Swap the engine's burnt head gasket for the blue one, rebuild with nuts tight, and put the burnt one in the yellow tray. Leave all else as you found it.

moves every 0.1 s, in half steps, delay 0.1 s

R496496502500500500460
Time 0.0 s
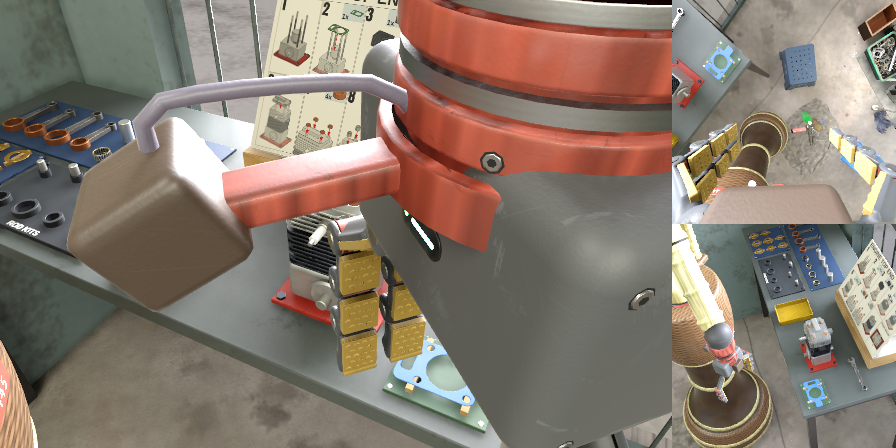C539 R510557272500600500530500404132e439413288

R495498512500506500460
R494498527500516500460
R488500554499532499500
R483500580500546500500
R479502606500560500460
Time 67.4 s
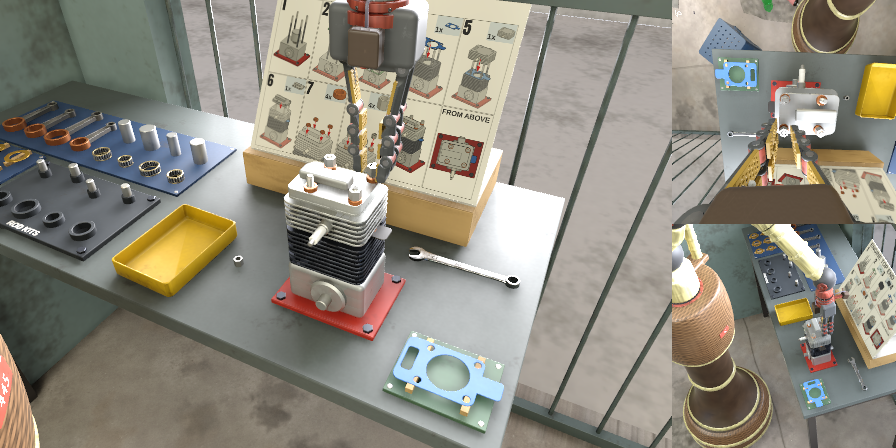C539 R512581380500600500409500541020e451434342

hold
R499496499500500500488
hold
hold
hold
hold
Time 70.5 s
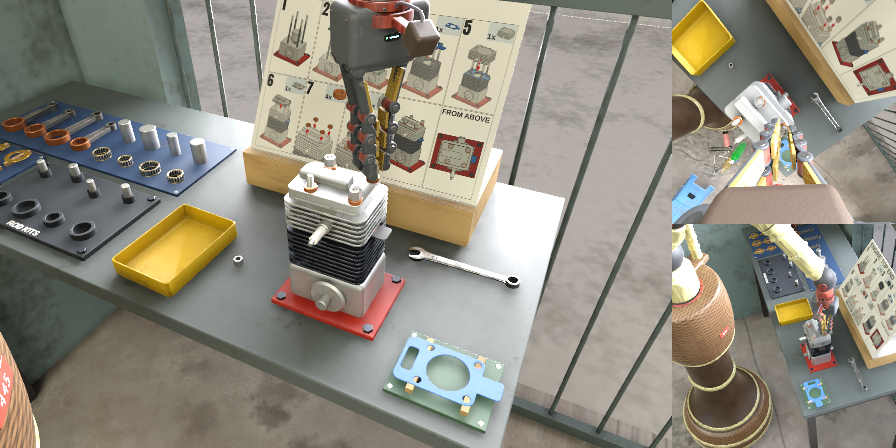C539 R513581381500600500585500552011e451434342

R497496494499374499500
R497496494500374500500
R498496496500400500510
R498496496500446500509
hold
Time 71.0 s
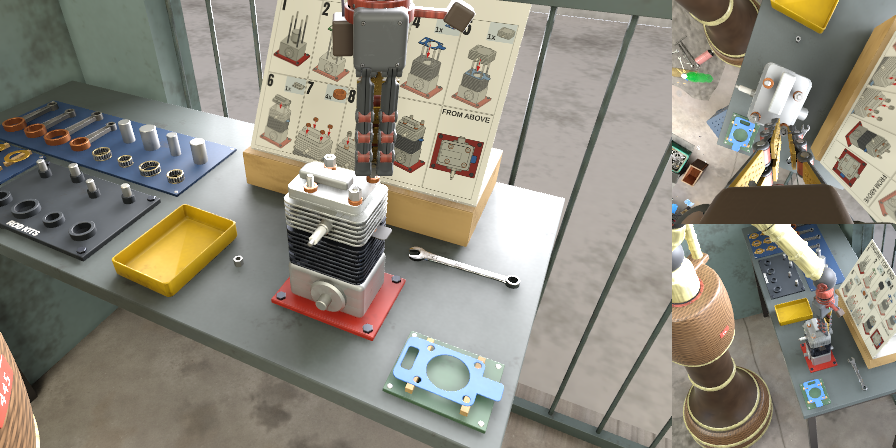C539 R512581381500600500498500600011e451434341

hold
R498496496
hold
R499496499500526500500
R499496499500572500500
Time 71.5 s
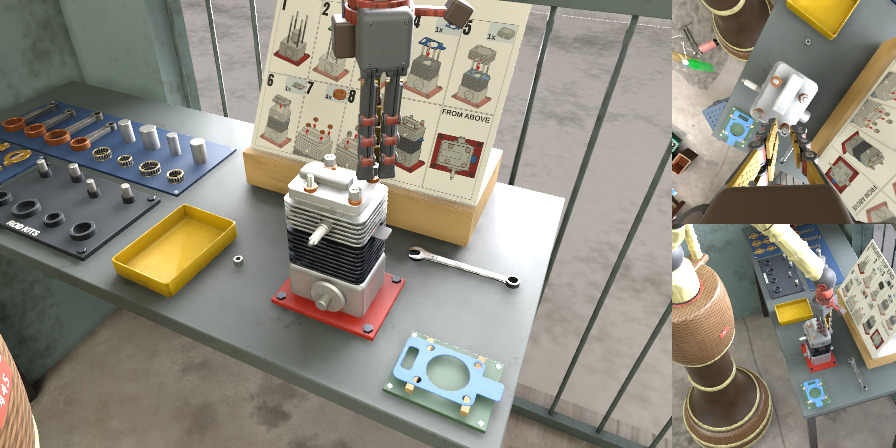C539 R512581380500600500491500600020e451434341

R499496499500610500500
R498498496500624500500
R498498496500626500500
R498498496500626500500
R499496499500626500500
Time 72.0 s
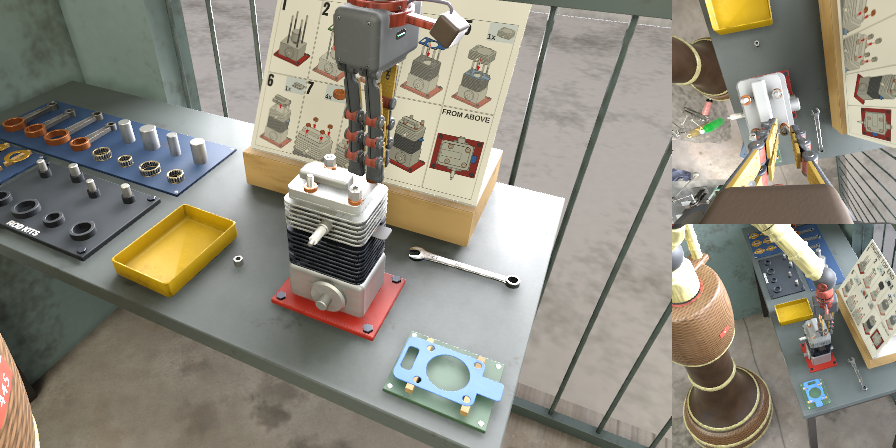C539 R512581380500600500569500573020e451434342

R499496499500626500500
R499496499501628499500
R498496496501628499500
R498496496500626500500
R498496496501626501500
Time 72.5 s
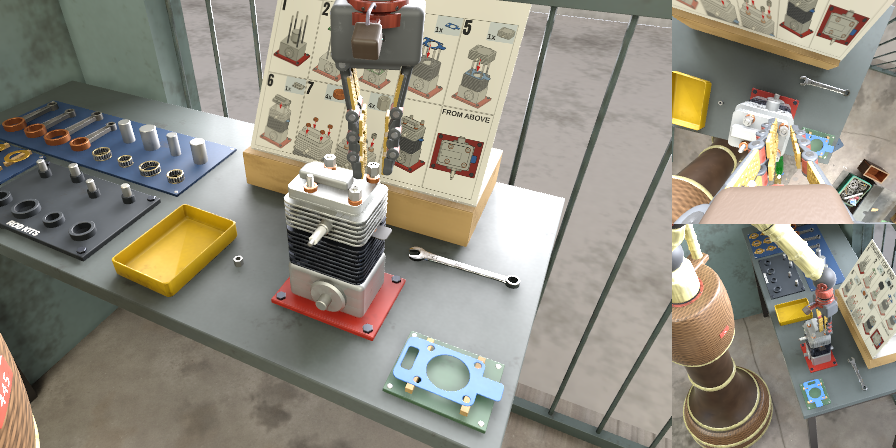C539 R512581381501600500596499472020e451434342

R499498499501626501500
R499498499500626500500
R499496499500626500500
R497496497500626500500
R498496496501626499500
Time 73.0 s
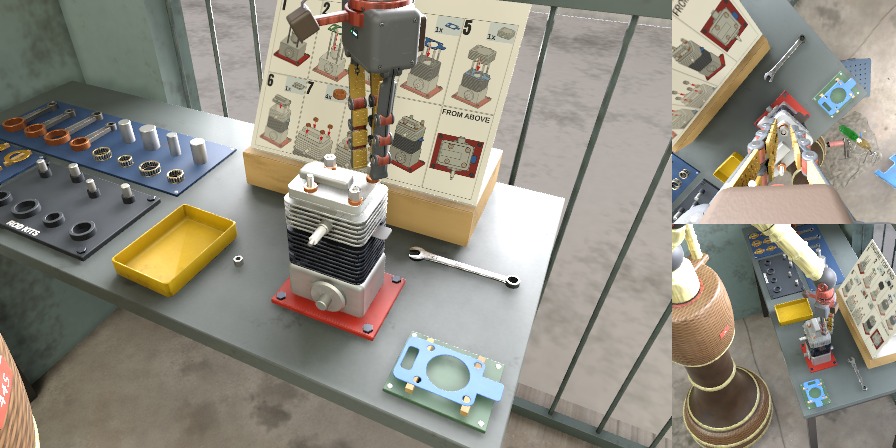C539 R512581381500600500520500402020e451434342

R498496496500626500500
R500496497500626500500
R499498499501626501500
R499498499501626499500
R497496497501628499500
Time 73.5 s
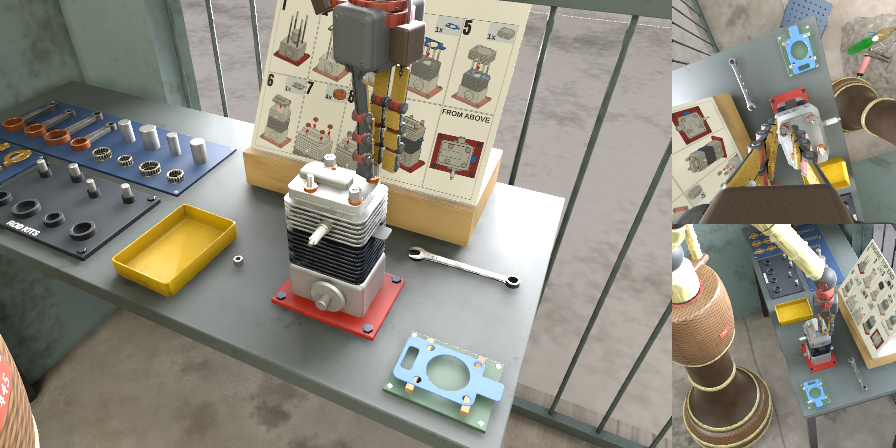C539 R512581380500600500423500437020e452434342

R497496497500628500500
R497496497500626500500
R500496497500600500500
R500496497501554499500
hold
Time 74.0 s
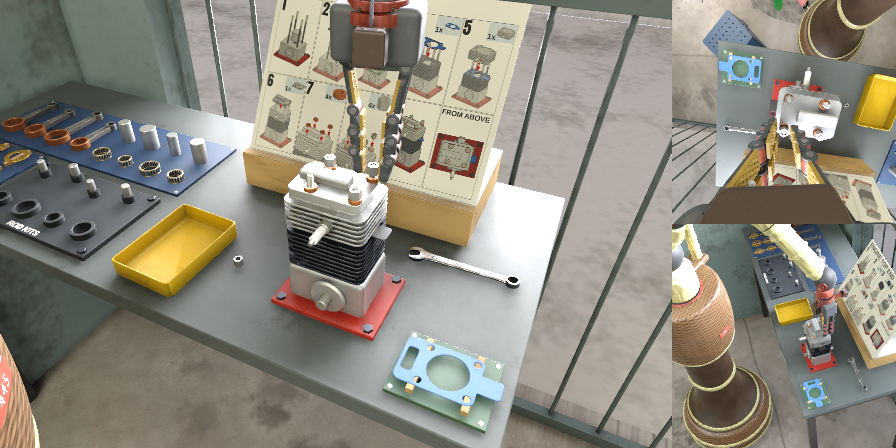C539 R512581380500600500406500535020e451434342

hold
R497496497
R497496497500500500488
hold
hold
hold
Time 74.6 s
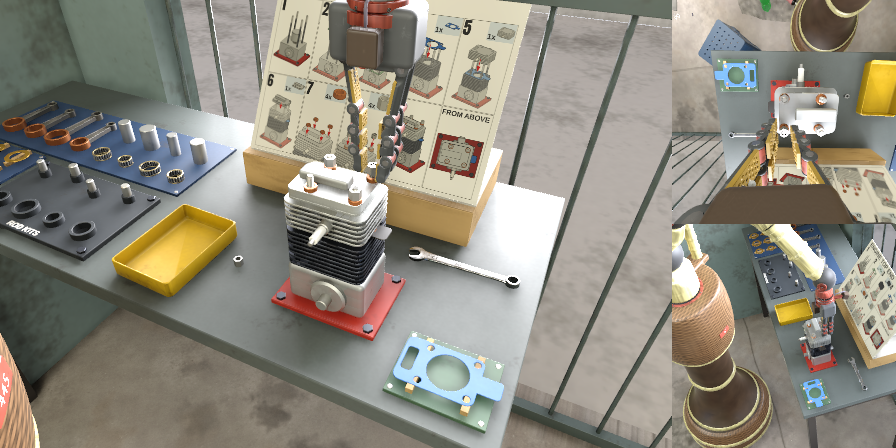C539 R512581380500600500409500542020e451434342

hold
hold
hold
R500496497500500500495
R500496497500492500504
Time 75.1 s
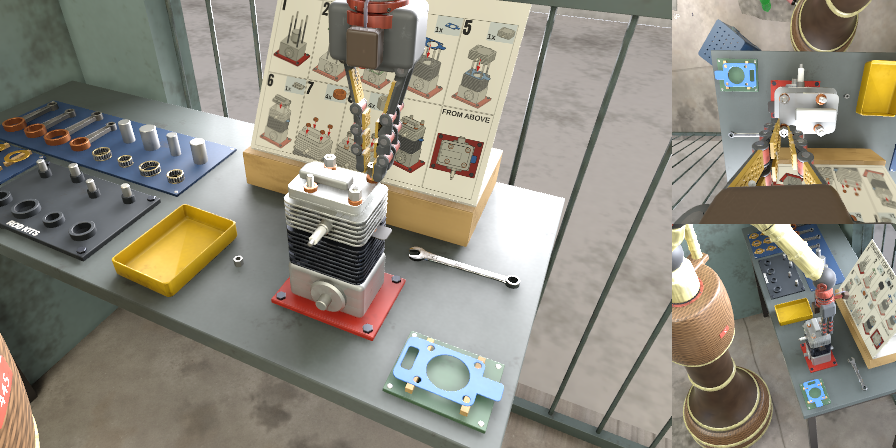C539 R512581380500600500409500542012e451434342

R500496497500450500500
R500496497500406500500
R500496497500380500500
R499496499500376500500
R497496497500374500500
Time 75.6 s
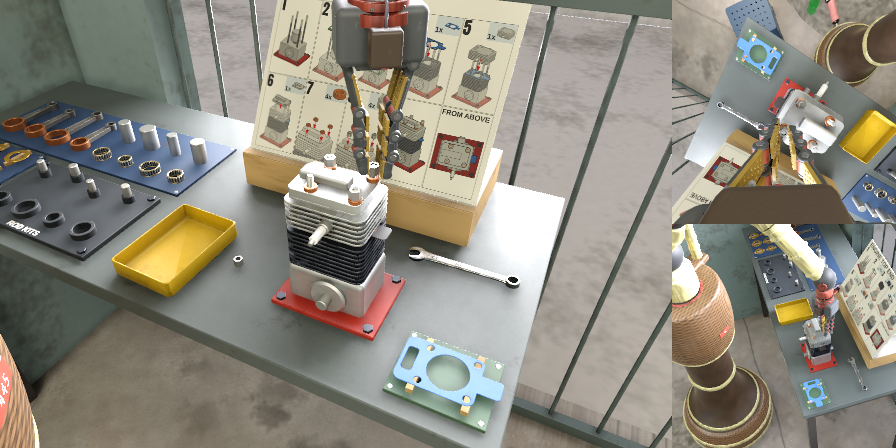C539 R512581380500600500402500480012e451434342

R497496497500374500500
R497496497500374500500
R497496497500374500500
R497496497500372500500
R497496497500372500500
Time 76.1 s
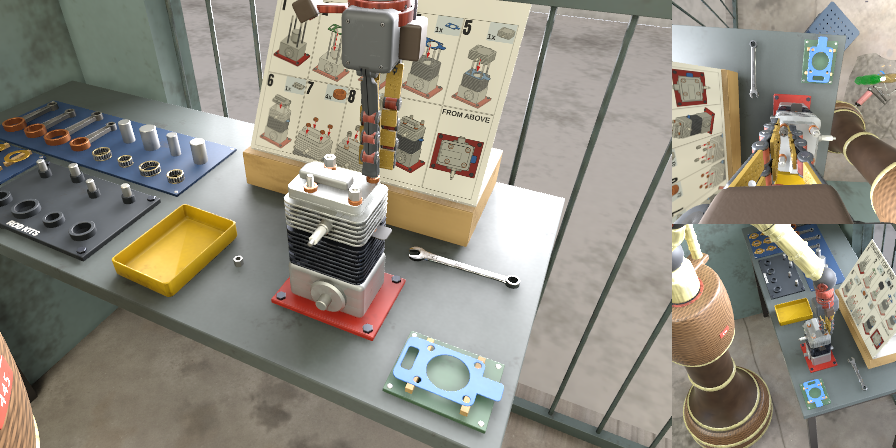C539 R513581381500600500473500404012e451434342

R497496497500374500500
R497496497500374500500
R497496494500374500500
R497496494500374500500
R497496494500374500500
